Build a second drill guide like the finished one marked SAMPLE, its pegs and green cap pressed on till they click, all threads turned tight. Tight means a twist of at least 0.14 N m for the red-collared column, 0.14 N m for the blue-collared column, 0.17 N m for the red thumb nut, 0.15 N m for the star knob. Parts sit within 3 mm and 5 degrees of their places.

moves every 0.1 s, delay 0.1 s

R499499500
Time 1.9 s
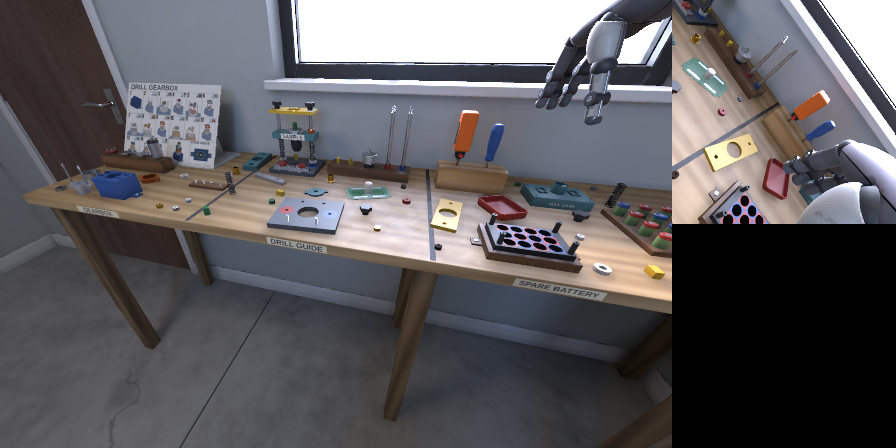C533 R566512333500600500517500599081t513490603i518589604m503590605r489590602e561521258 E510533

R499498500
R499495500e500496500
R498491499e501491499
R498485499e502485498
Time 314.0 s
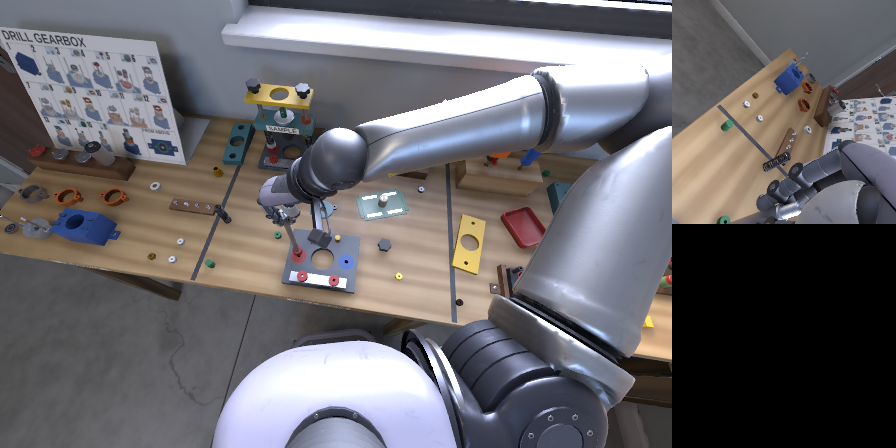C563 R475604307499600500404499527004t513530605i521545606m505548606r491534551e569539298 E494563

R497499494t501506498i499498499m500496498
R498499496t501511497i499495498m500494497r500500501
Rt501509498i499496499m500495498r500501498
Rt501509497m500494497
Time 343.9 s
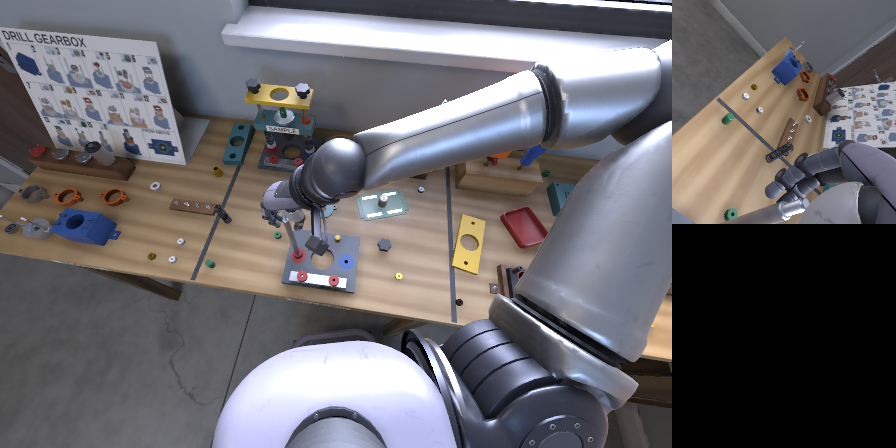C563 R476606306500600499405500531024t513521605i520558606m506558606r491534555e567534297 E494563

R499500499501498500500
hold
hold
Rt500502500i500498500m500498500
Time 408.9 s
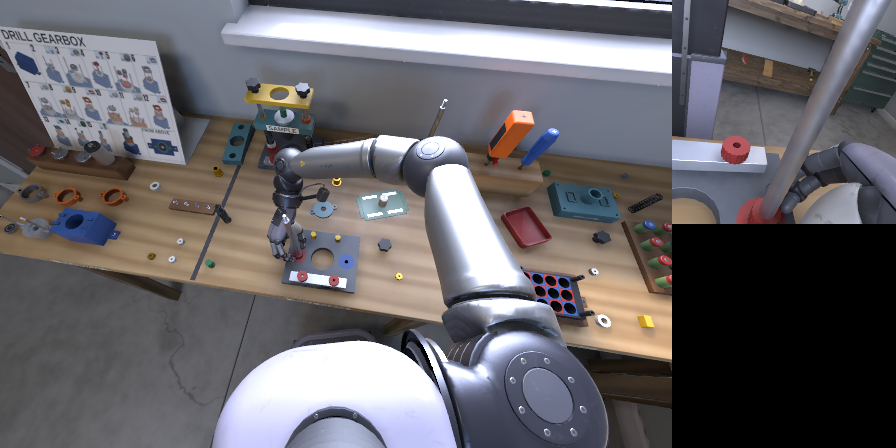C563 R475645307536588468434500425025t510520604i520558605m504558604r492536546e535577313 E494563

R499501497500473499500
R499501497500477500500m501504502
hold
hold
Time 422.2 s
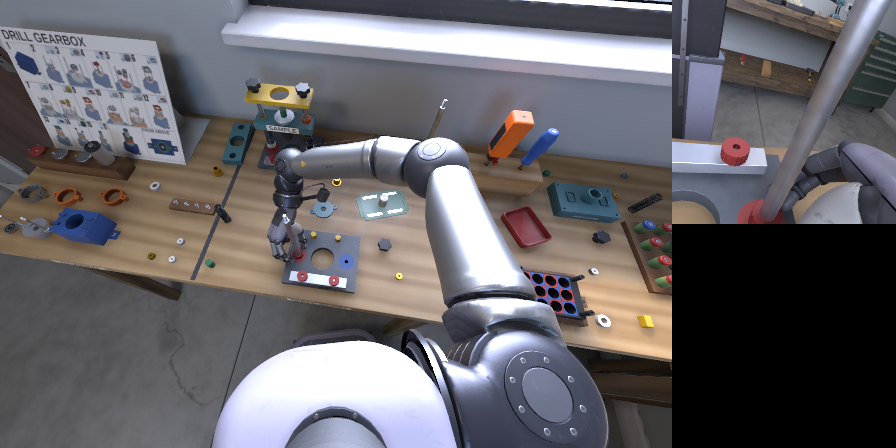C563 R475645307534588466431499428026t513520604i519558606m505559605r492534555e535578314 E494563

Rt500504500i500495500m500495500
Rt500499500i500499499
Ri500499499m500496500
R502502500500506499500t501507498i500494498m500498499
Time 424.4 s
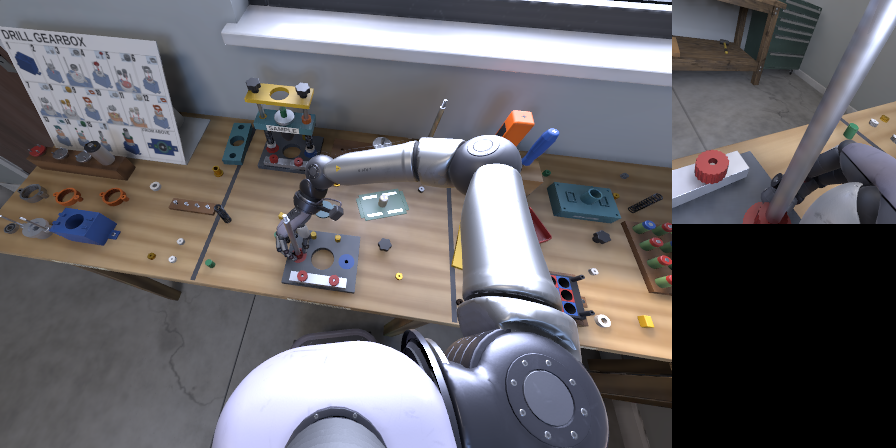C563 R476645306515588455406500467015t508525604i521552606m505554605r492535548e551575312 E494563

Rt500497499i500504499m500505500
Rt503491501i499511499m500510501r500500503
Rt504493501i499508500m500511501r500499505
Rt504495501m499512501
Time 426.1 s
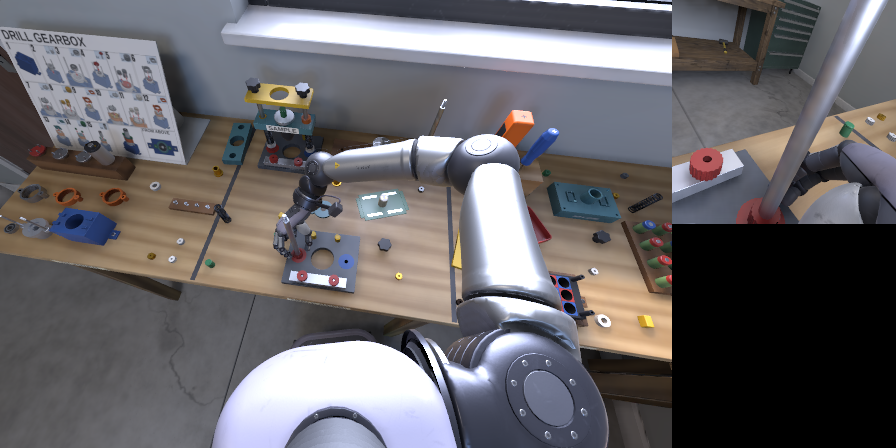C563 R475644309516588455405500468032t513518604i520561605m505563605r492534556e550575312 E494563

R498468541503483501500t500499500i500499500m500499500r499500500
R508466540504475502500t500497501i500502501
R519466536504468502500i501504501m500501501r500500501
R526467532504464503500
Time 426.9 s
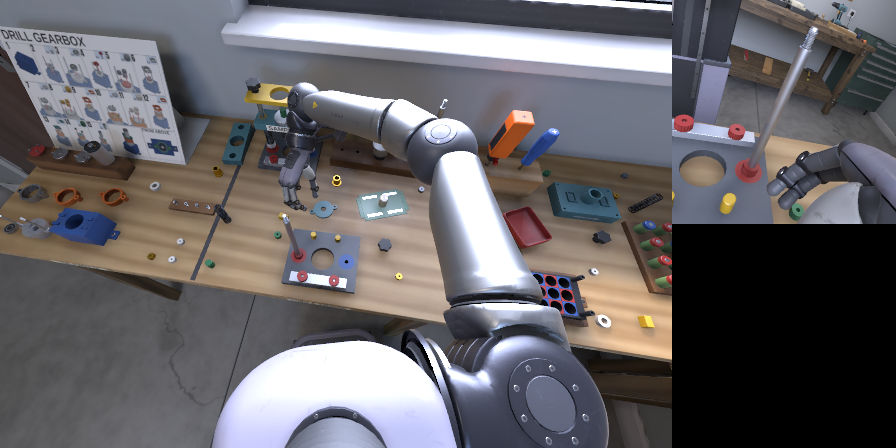C563 R484625332531592475437500422029t513518605i520560605m505561605r492534555e534569314 E494563

R535476518502457505500
R535477517502456505500e499479499
R535477517501456506500e500470498
R535478517500456506500e502463495
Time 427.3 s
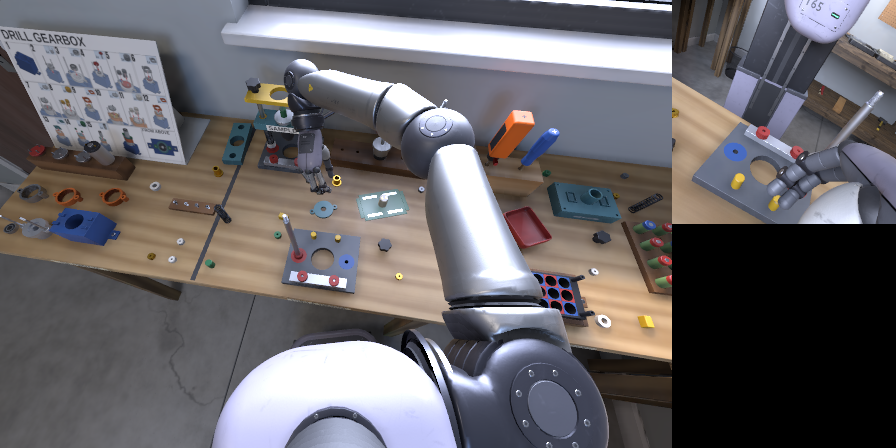C563 R495618339533594493479500402029t513518605i520560605m505561605r492534555e531564313 E494563

R534478517499456506500e503459493
R534478517498455506500e505457490
R535478517497455505500e507457488
R535478517497455505500e510458486
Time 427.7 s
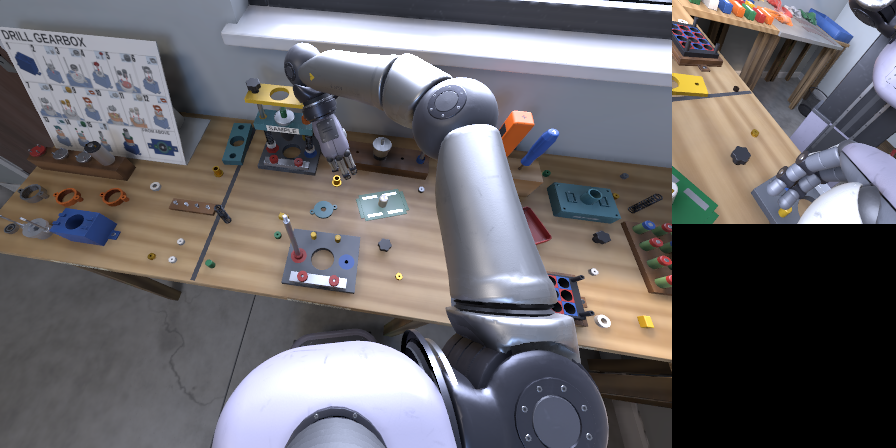C563 R506612346527596508527500404029t513518605i520560605m505561605r492534555e532552312 E494563

R535478517496455505500e514462486
R535478517495455505500e520467486
R535478518495456504500
R536478519495456503500
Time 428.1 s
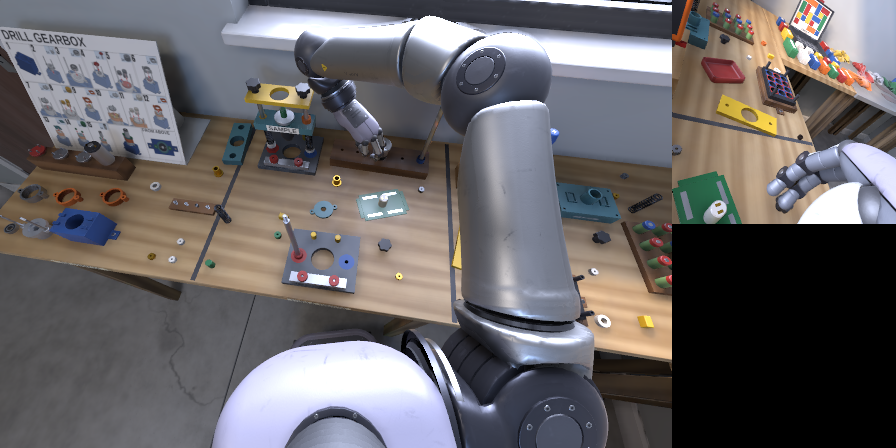C563 R517605352515598515570500428029t513518605i520560605m505561605r492534555e536540307 E494563

R536478519494456502500
R536478520494456502500
R536477520494457501500
R536476521494457501500
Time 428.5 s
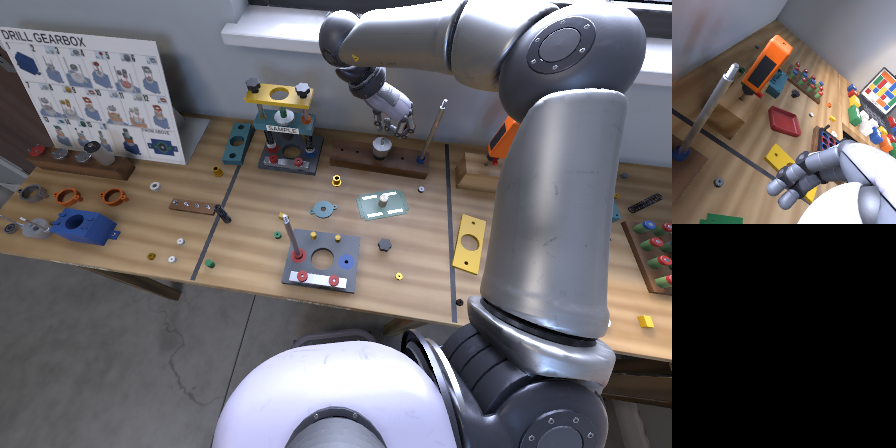C563 R528598358505599513595500469029t513518605i520560605m505561605r492534555e546533303 E494563

R538476522494458500500
R539476523494459499500
R541477524494460498500
R543478524495462497500
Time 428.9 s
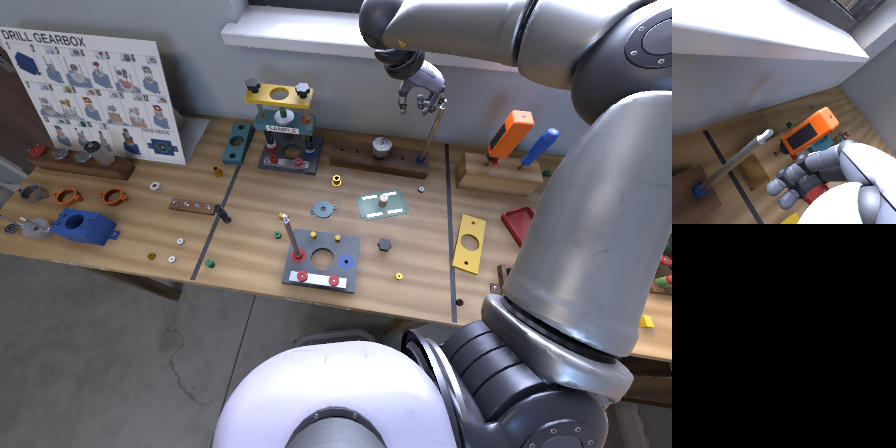C563 R538592364499600508600500509029t513518605i520560605m505561605r492534555e558530298 E494563

R541482523496467497500
R536489520497474498500
R526501515498481498500
R516511509499488499500
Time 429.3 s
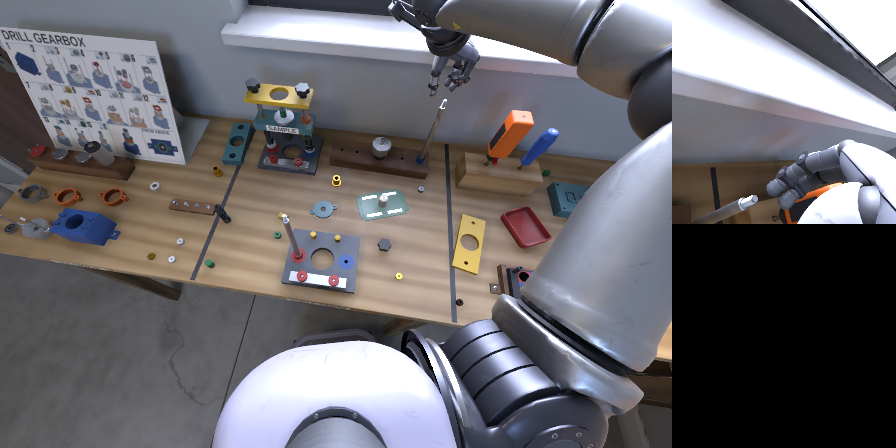C563 R553585373499600501587500550029t513518605i520560605m505561605r492534555e568531293 E494563

R507513504499493499500
hold
hold
hold
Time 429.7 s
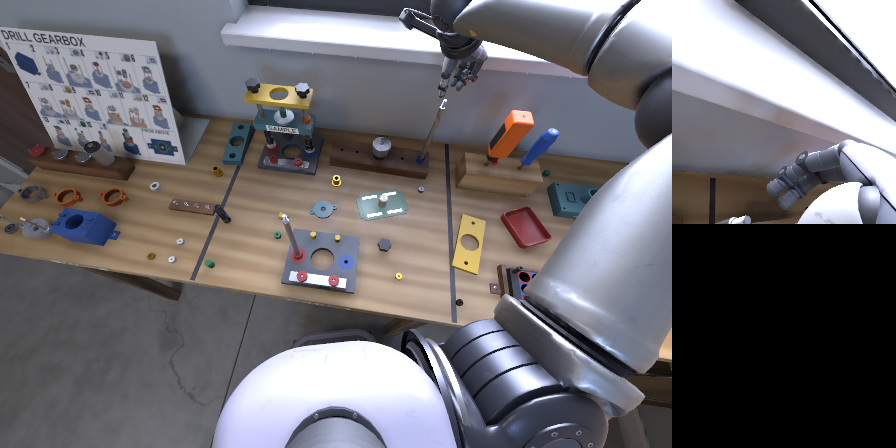C563 R557588375500600500581500559029t513518605i520560605m505561605r492534556e571533293 E494563

hold
hold
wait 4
R500508501
R501517502
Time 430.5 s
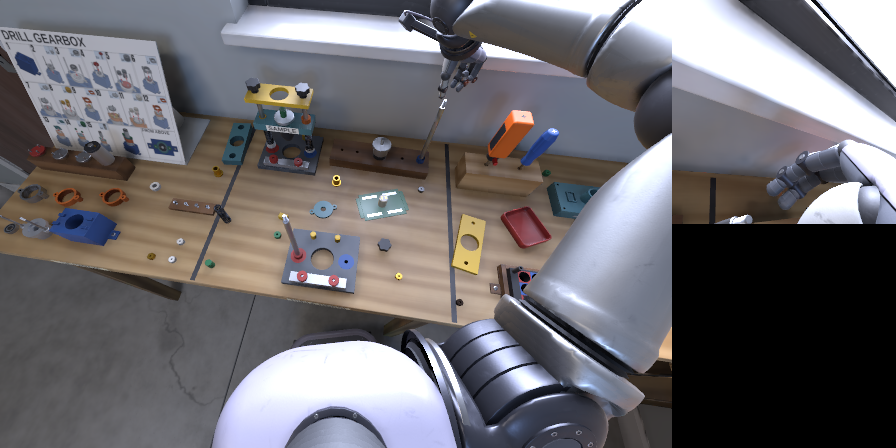C563 R557589375500600500580500559029t513518605i520560605m505561605r492534555e571533293 E494563

R501528502
R500533501
R500531500
R499526499
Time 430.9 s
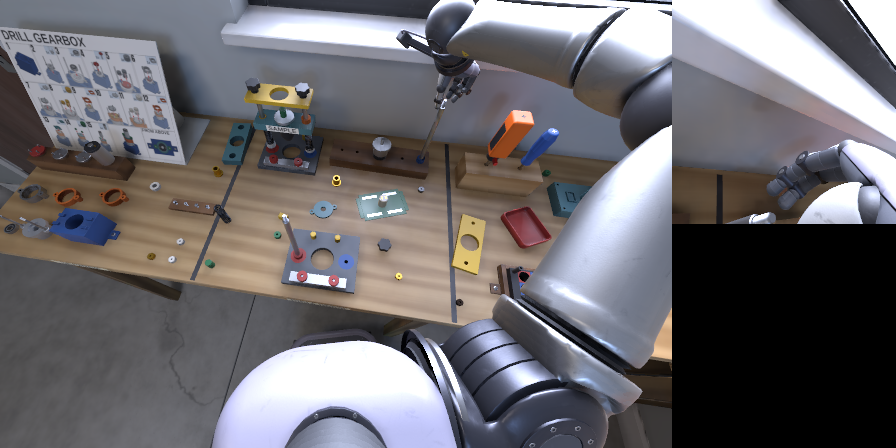C563 R558597376500600500581500559029t513518605i520560605m505561605r492534555e571536295 E494563

R499516499
hold
hold
hold
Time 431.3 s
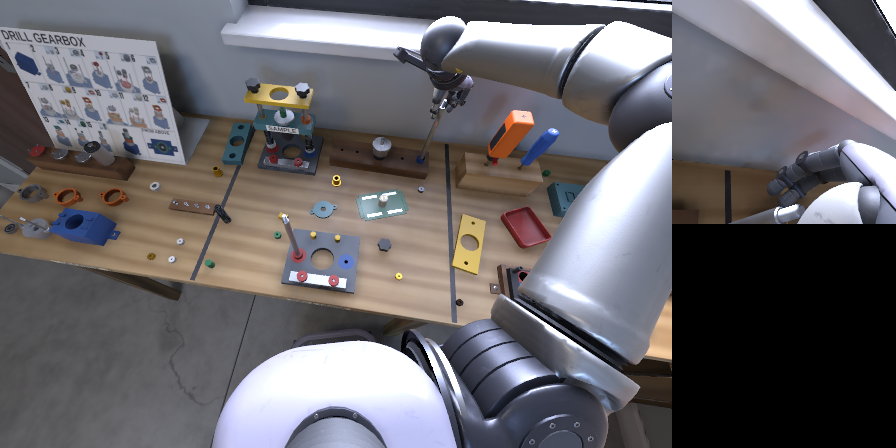C563 R558603376500600500580500559029t513518605i520560605m505561605r492534555e571538296 E494563

hold
Rt500506500i500496500m500496500
Ri500495500m500495500
Rt500506500i500495500m500495500
Rt500505500i500495500m500495500
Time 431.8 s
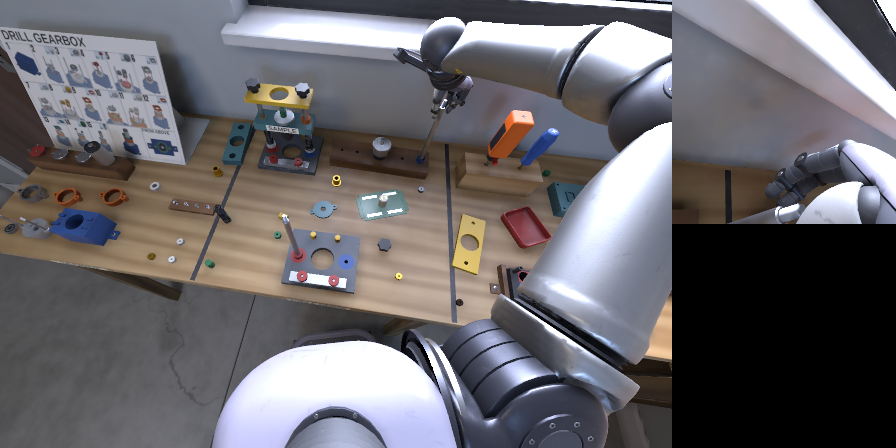C563 R558603376500600500580500559021t513523605i520556605m505557605r492534555e571538296 E494563

Rt500505500i500495500m500495500
Rt500505500i500495500m500495500
Rt500505500i500495500m500495500
Rt500503500m500497500
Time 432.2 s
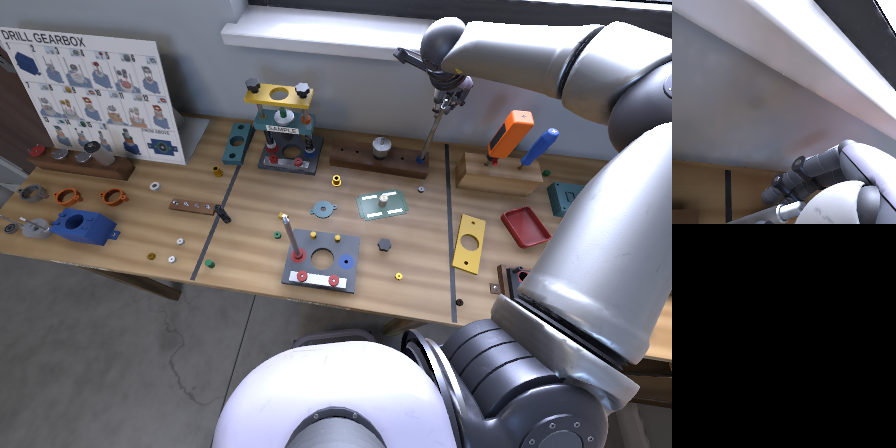C563 R558603376500600500580500559010t513528605i520551605m505551605r492534555e571538296 E494563

Rt500506498i499497499m500497499
Rt501511496i499496498m500495498r500500497
hold
R499494499t501510496i499495498m500495497
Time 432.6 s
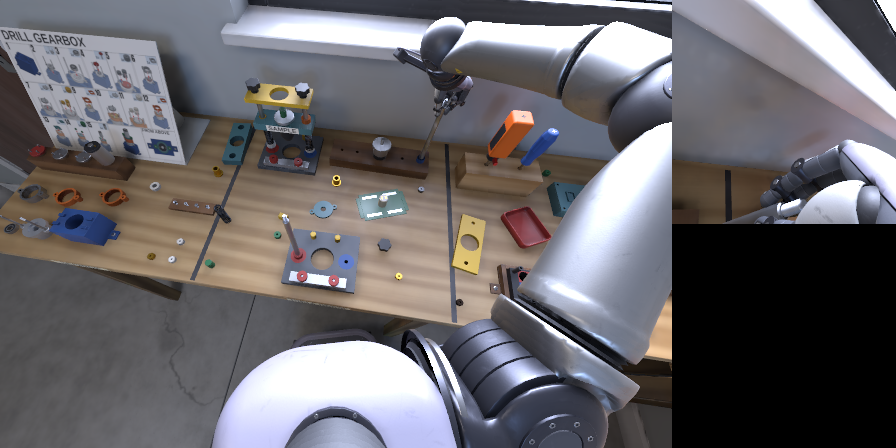C563 R558603376500600500580500559005t513531604i520548605m505549605r492534554e571538296 E494563

R499489499r500500498
R499483499r500500498
R499478498r500500498
R499470498
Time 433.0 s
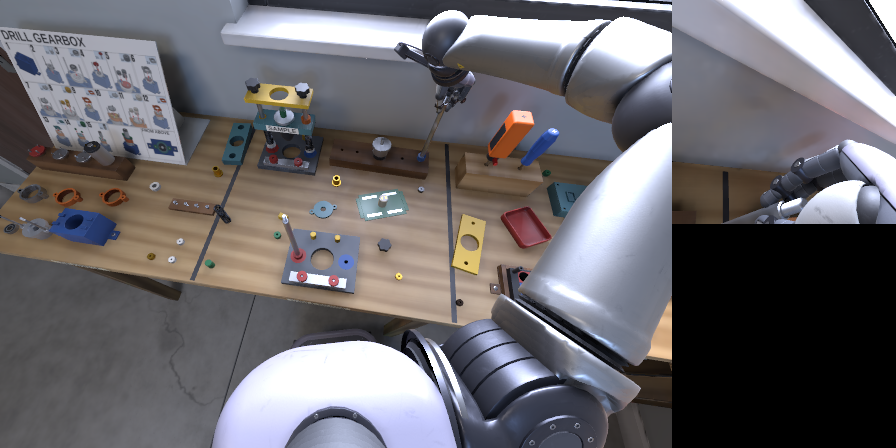C563 R558600376500600500581500559004t513532604i520548605m506549605r492534551e571537296 E494563

R499466498t500511496m499494497r500500498
R499472499t500513495i499494498m499493497
Rt501514495i499493498r500500498
Rr500501498
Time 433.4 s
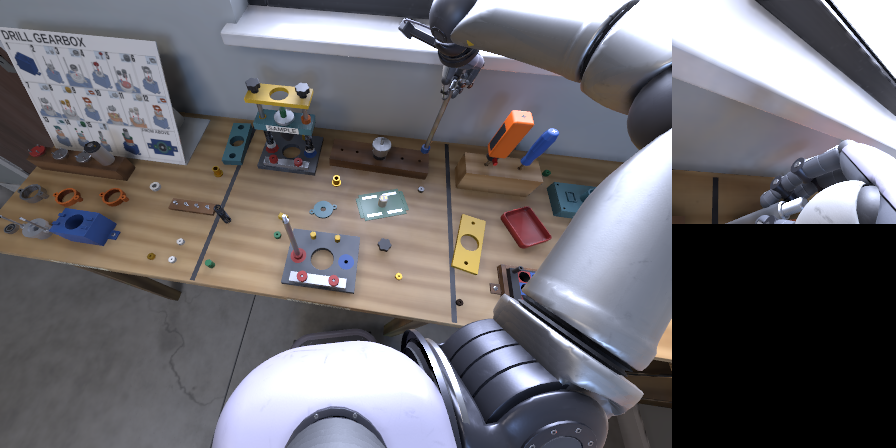C563 R558591376500600500580500559004t513532604i520548605m505549605r492534549e571534294 E494563

Rm500492497
Rm500491496
hold
Rt501514495r500501499 B499500499
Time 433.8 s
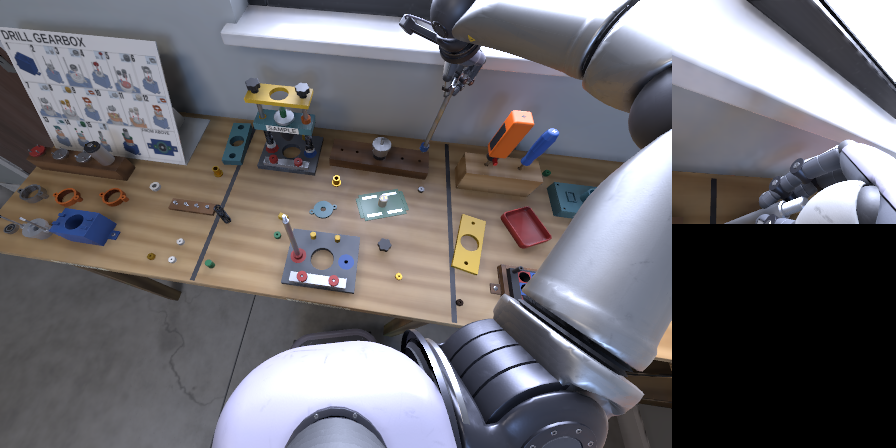C563 R558591376500600500580500559003t513533604i520547605m505549605r492535548e571534294 E494563

B491498490
B477496474
B461494457
B450493445
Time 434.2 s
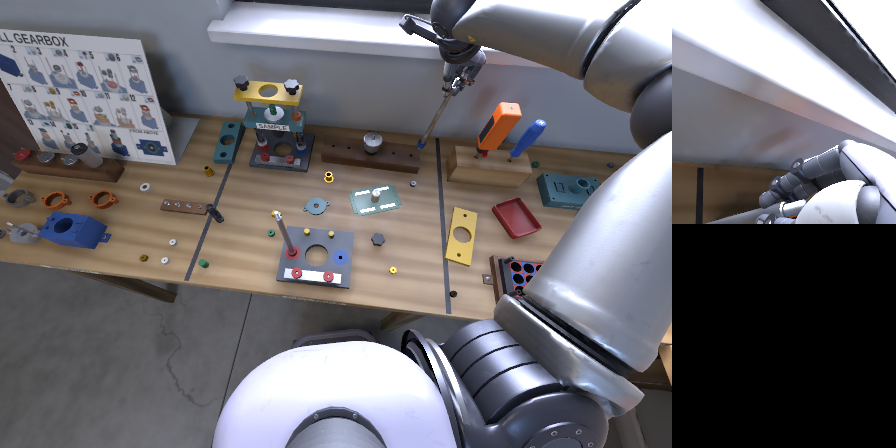C563 R558591375501600499580500559003t513533604i520547605m505549605r492536547e570533294 E494563

B447492441
B450492445
B460494455
B475496471
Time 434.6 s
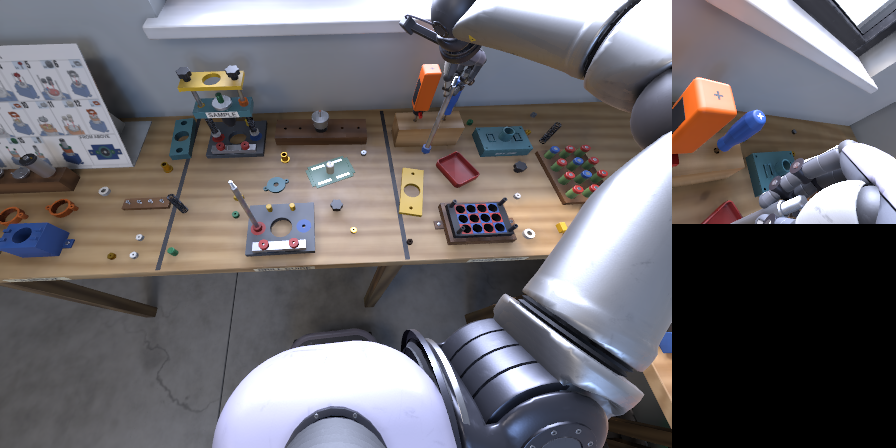C562 R557590376500600500580500559003t513533604i520547605m505550605r492536547e568534298 E494563

hold
hold
hold
hold
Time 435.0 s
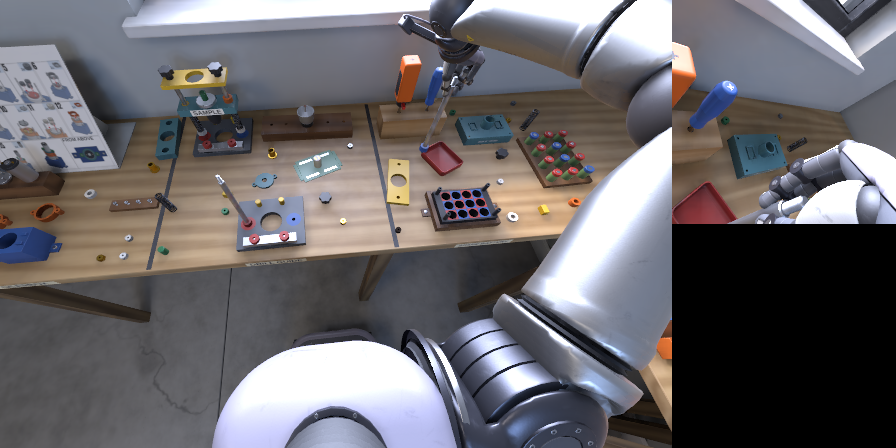C563 R557591376500600500580500559003t513533604i520547605m505550605r492536547e571534294 E494563

hold
hold
hold
R498499500
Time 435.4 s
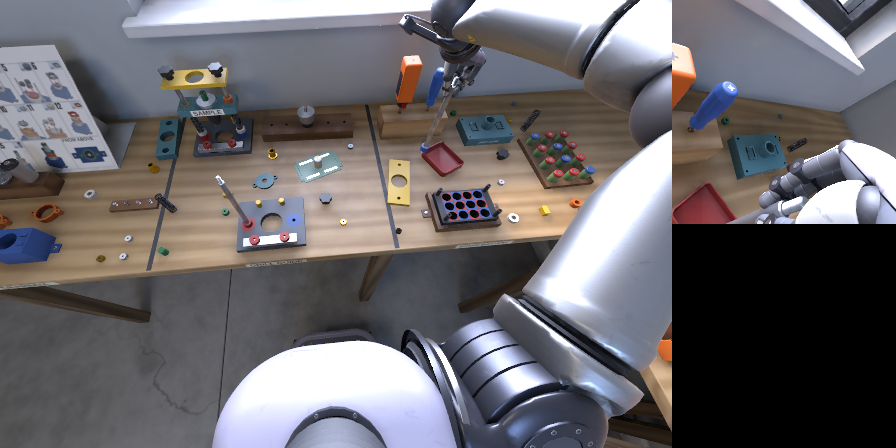C563 R558590376500600500581500559003t513533604i520547605m505550605r492536547e571534294 E494563

hold
hold
hold
R488498493500496500500
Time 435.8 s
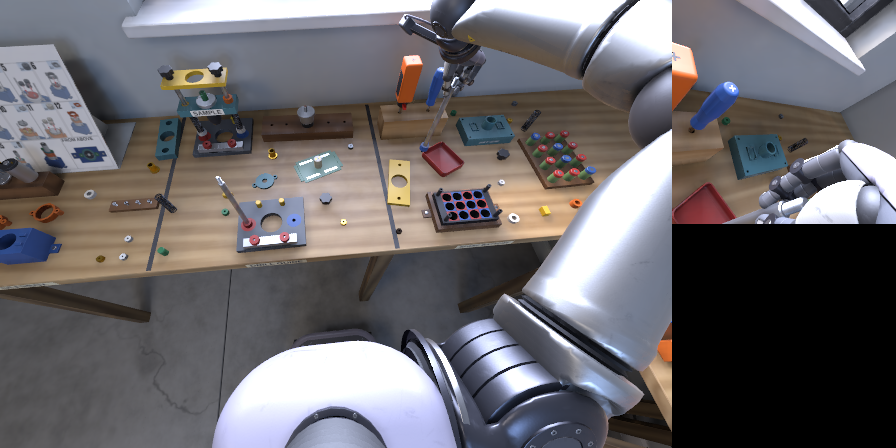C563 R558591376500600500580500559003t513533604i520547605m505550605r492536547e571534294 E494563

R476499487500491500500
R461499479500483500500
R452499473500476500500
R446499470500470500500
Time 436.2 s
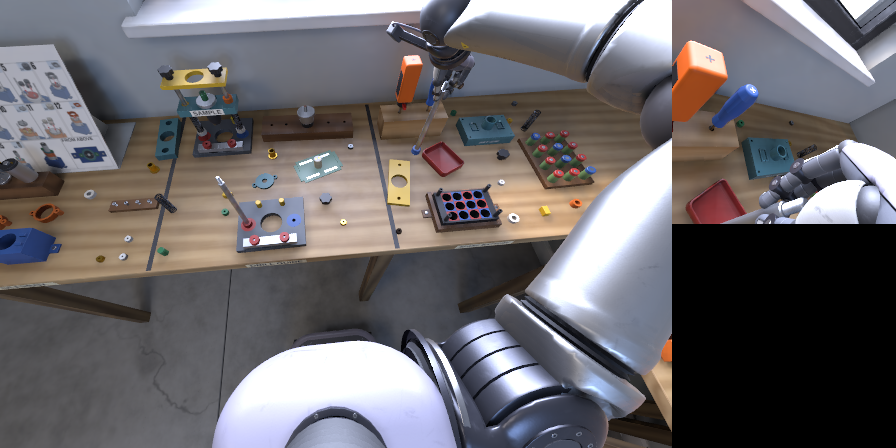C563 R550591372500600500573500568003t513533604i520547605m505550605r492536547e571532292 E494563

R445499469500467500500
R445499470500464500500
R446499471500463500500
R447499472500462500500
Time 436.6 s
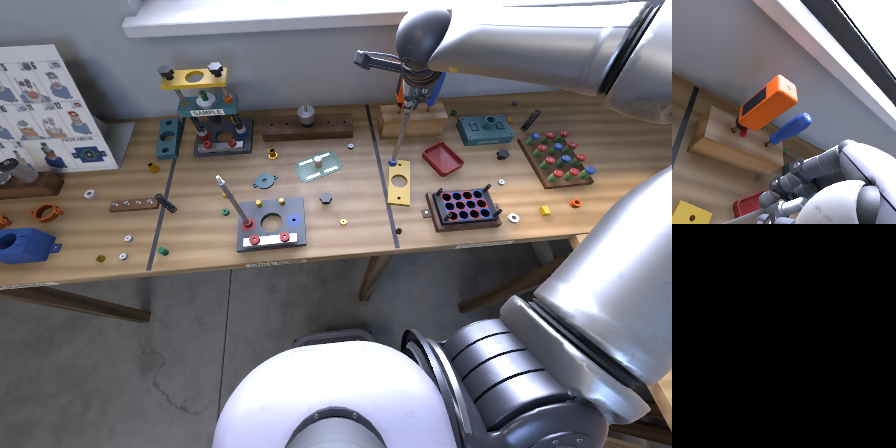C563 R533591363501600500544500590003t513533604i520547605m505550605r492536547e574530289 E494563

R449499472500461500500
R449499472500460500500
R450500472500460501500
R450500473500460501500
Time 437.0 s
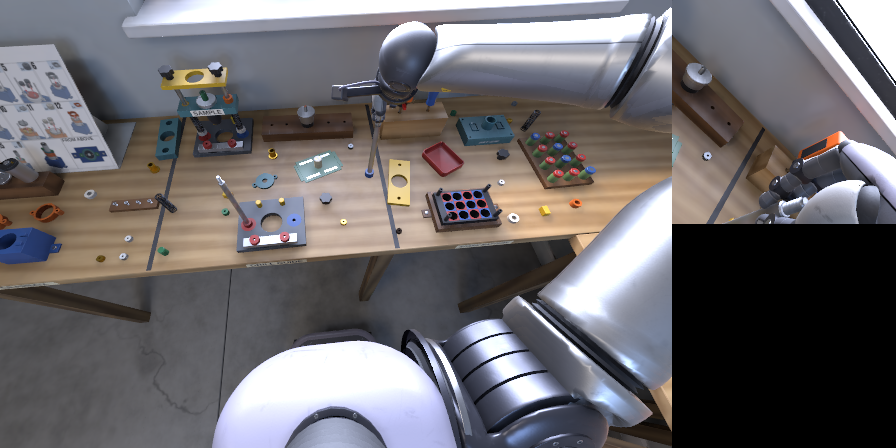C563 R517591355501600500503500600003t513533604i520547605m505550605r492536547e576530287 E494563

R450500473500460501500t500513494m499490495
R450499473500460500500
R449499473500460500500
R447500472500461500500
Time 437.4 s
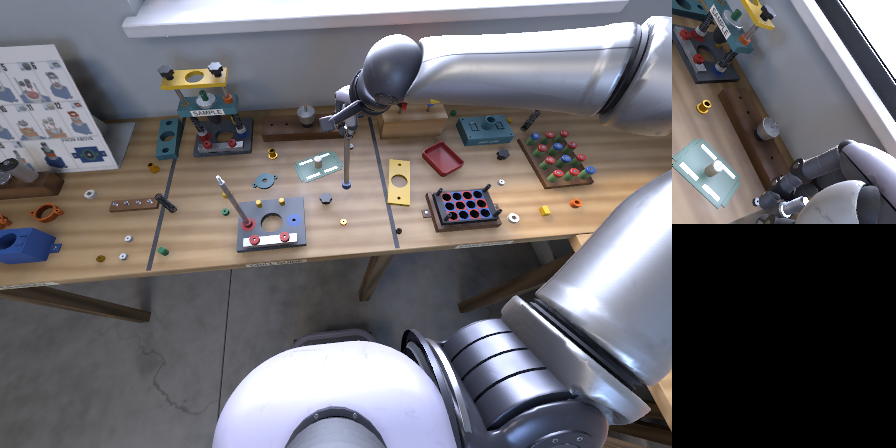C563 R501591346500600500460500592003t513533604i520547605m504549605r492536547e575531288 E494563

R446501472500462500500
R445503471500464500500
R445506471500467500500
R449510472499472501500
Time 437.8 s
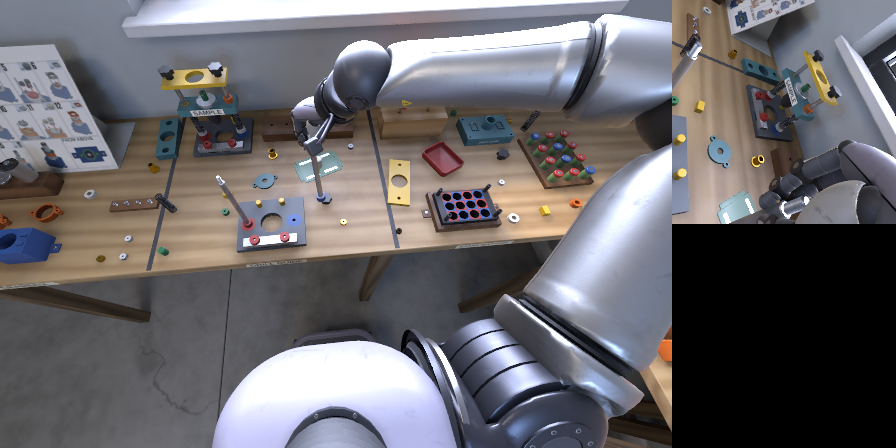C563 R485592338501600501426500568002t513533603i520547605m504549605r492536547e570532293 E494563

R456515476499477501500
R470521483500484501500
R483525490500490500500t499513495i498494497
R492520495
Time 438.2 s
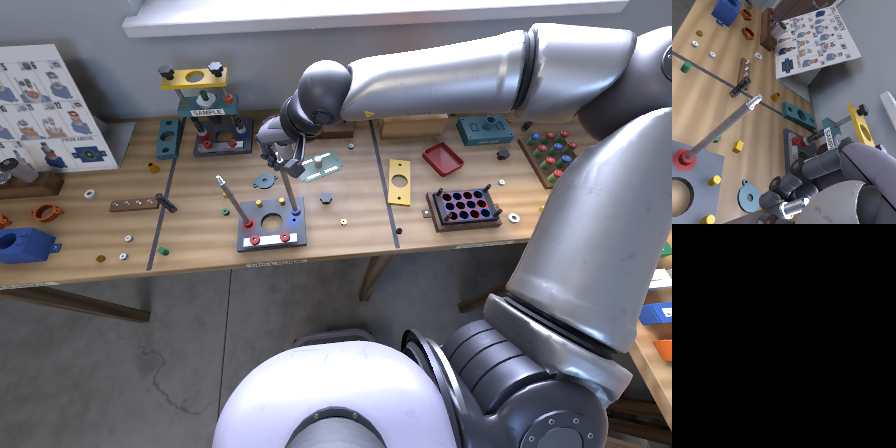C563 R472597331500600500412500548002t513533603i520547605m504549605r492536547e563535299 E494563

hold
hold
hold
hold
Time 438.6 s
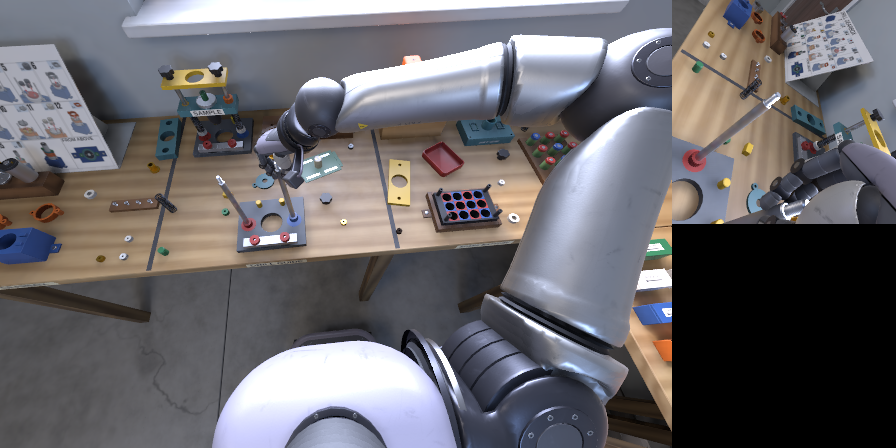C563 R471602330500600500411500545003t512532604i520546604m504549605r492536547e561537301 E494563

R499502500
R498504501
R497505501
R497504501
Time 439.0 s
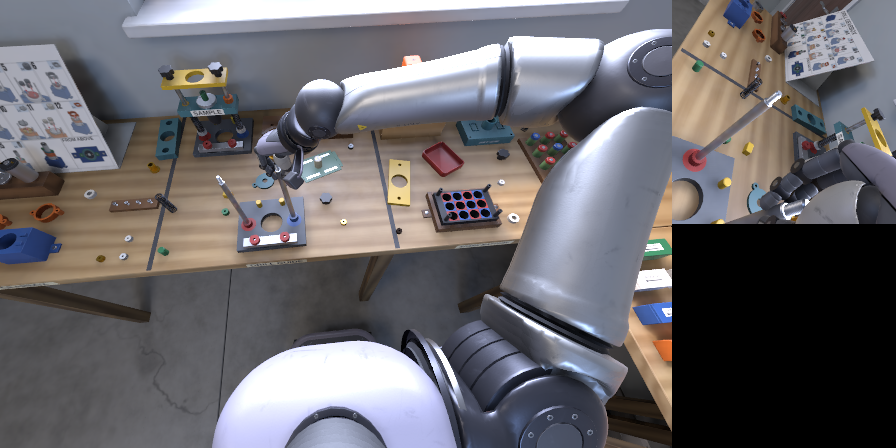C563 R470603331500600500411500545003t512532604i520546604m504549605r492536547e560537301 E494563

R497503501
hold
hold
hold
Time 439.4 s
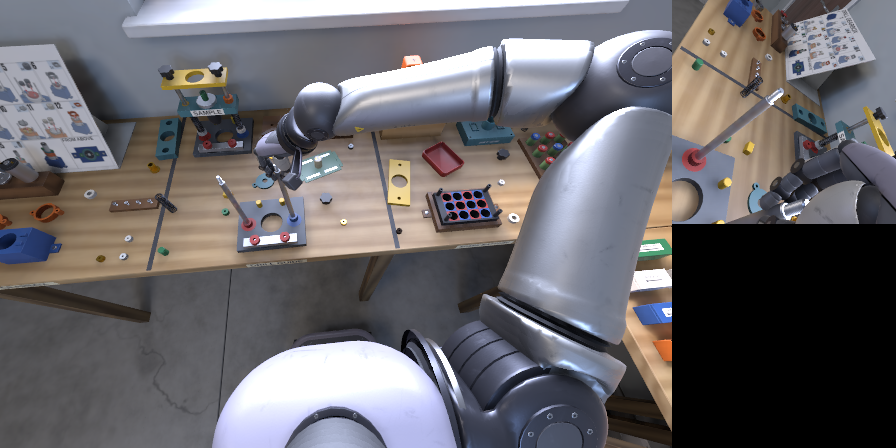C563 R470604331500600500411500545003t512532604i520546604m504549605r492536547e560538302 E494563

hold
R499498499
hold
R499499500
R499500500
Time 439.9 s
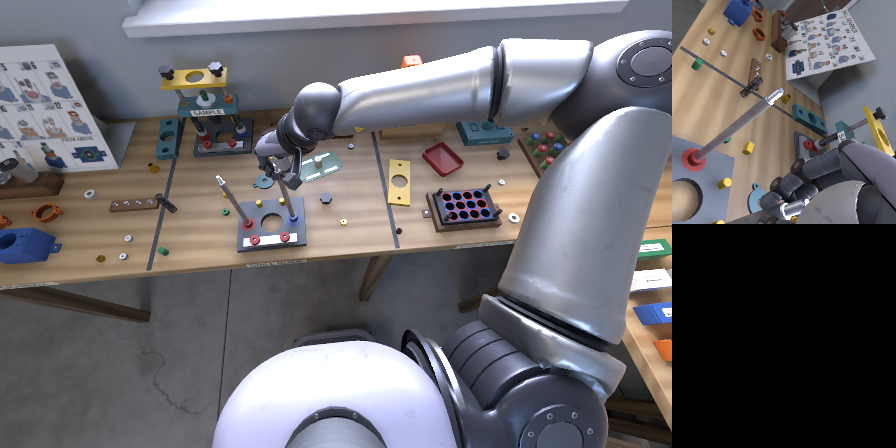C563 R470604331500600500411500545003t512532604i520546604m504549605r492536547e559538302 E494563

hold
R499501499
R499501499
R499501499
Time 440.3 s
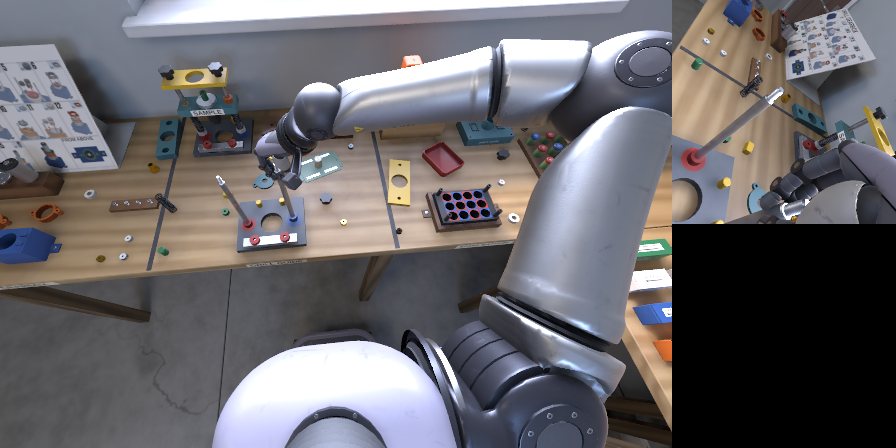C563 R470604331500600500411500545003t512532604i520546604m504549605r492536547e559538302 E494563

R499501499
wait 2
R503501498
R507501498
R510501497
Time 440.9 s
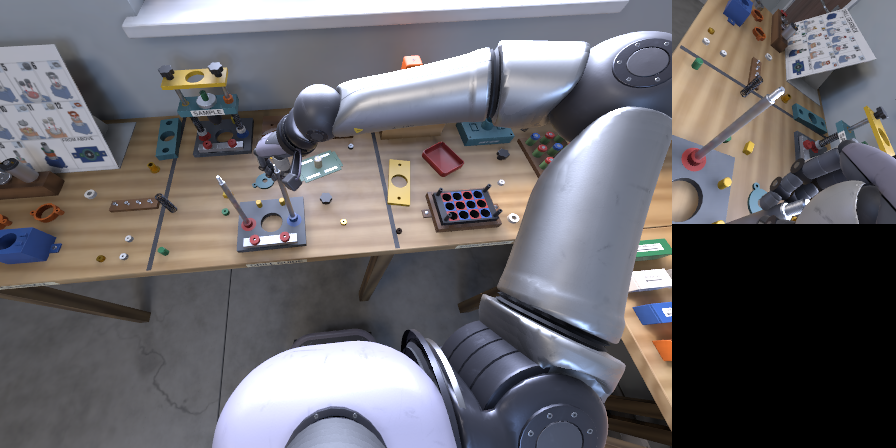C563 R470604331500600500411500545003t512532604i520546604m504549605r492536547e559538302 E494563

R511501498500502500500
R508502498500512500500
R504502499500523500500t500513495i499496499m500490495
R501501499500533500500e485480494
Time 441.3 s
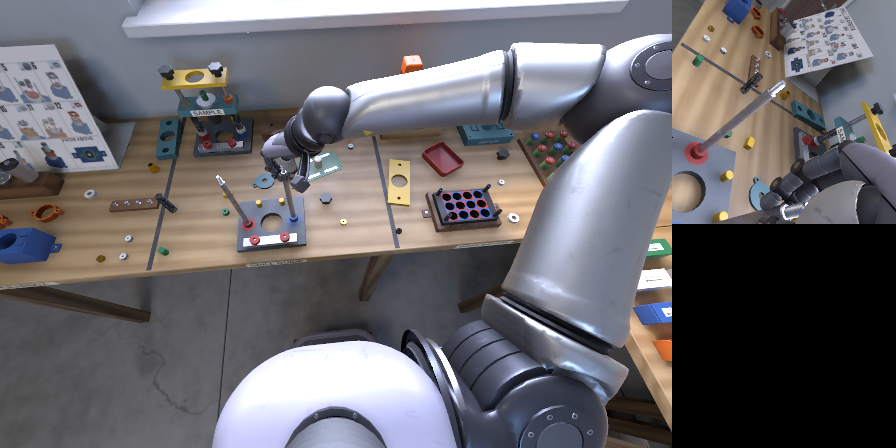C563 R473604331500600500412500548003t512532604i519546604m504549605r492536547e562537301 E494563

R499501499500537500500
R499501499500539500500
R499501500500538500500
R499501500500528500500
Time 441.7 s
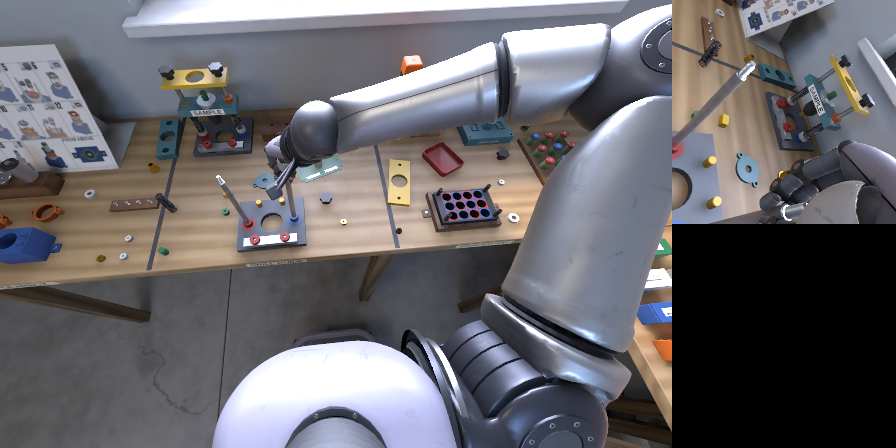C563 R473604331500600500435500576003t512532604i519546604m504549605r492536547e557531300 E494563

hold
hold
R500501500500503500500
hold
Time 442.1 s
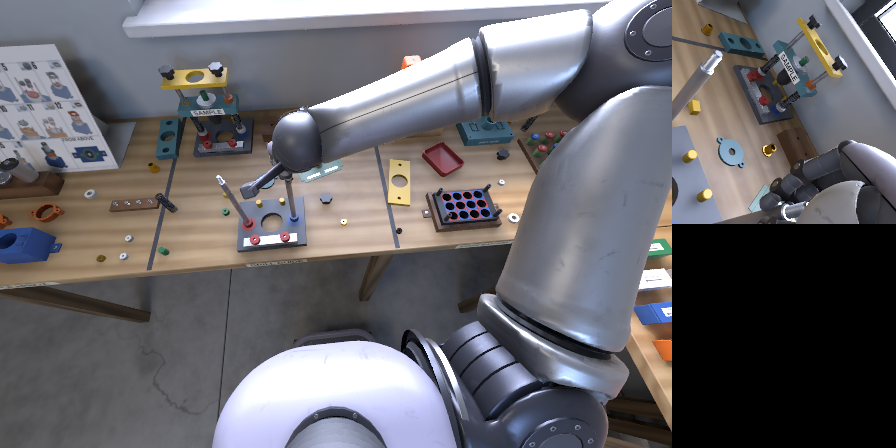C563 R473604331500600500455500589003t511532604i519546604m504549605r492536547e552529299 E494563

hold
hold
R500501501
R500501503
R501502504
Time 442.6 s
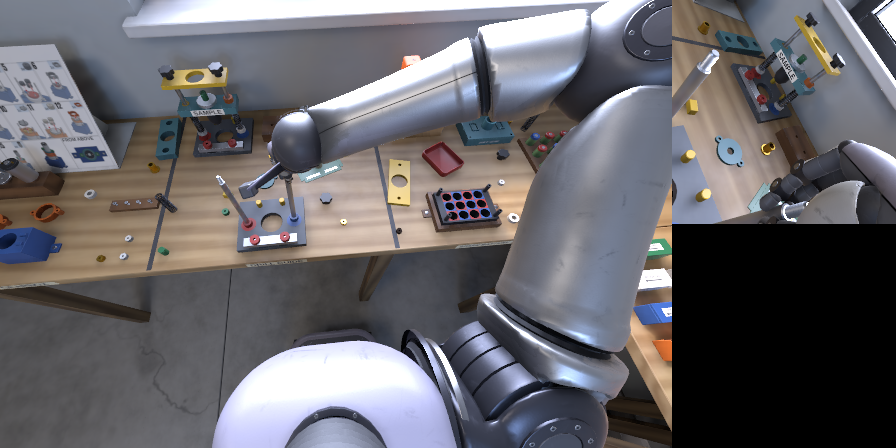C563 R473604331500600500456500590003t511532604i519546604m504549605r492536547e552529299 E494563

R501502505500502500500
R500501504500511500500
R500501502500521500500
R499501500500529499500
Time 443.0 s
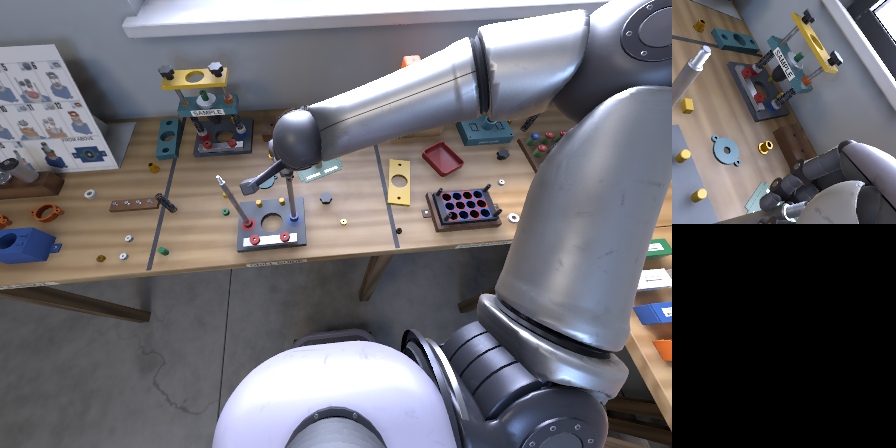C563 R474605333500600500459499591002t511532604i519546604m504549605r492536547e551529299 E494563

R499501500500533499500
R499499500500535500500
R500499500500535500500
R501499500501535500500
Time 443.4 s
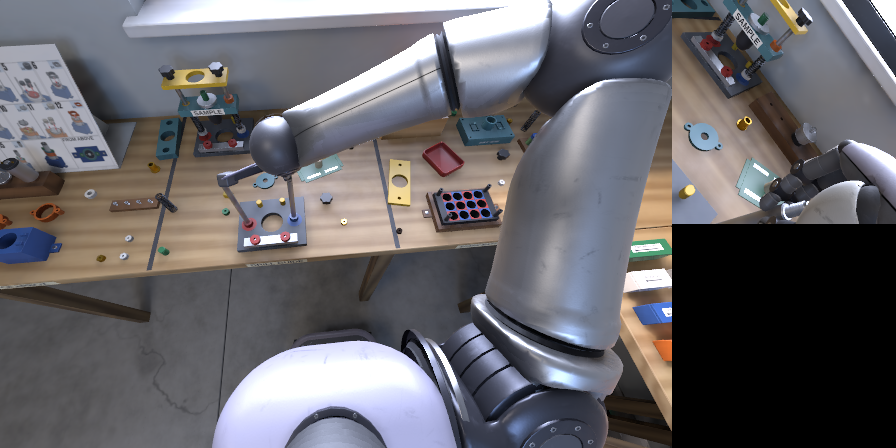C563 R474605333500600500490500600002t511532604i519546604m504549605r492536547e543527300 E494563

R500499500501535500500
R500499500500535500500t504513495m501489494
R500499500500533500500
R501499500500524500500
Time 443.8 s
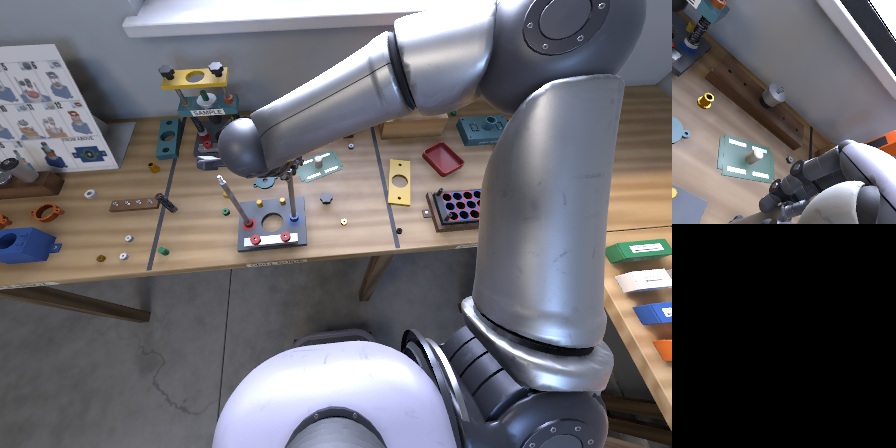C563 R474605333500600500529500596002t509532603i519544604m505549605r492536547e534526299 E494563

R501499499500514499500
Rt507514495i499500500
hold
hold
